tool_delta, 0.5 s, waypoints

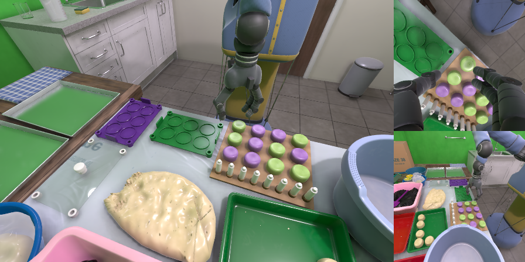R 127 408 479, 0 100 0, 96 1 29, 70, tips 0 -53 177, 15 40 178, -15 40 178. Camera 520, -2 72 69, 100 2 0

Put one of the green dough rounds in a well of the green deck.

R509527541499500472483t500513500i500497500m500497500
